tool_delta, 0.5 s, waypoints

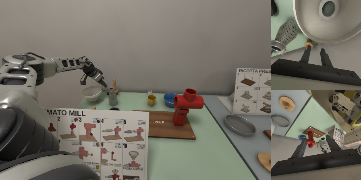R 456 183 71, -47 79 39, -63 0 -78, 66. L -220 394 654, 34 88 34, -70 -1 72, 33. Base. Head 41 34. Camera 499, 0 56 83, 100 0 0

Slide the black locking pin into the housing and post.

R500500500 L506507520499498496500 B500500500
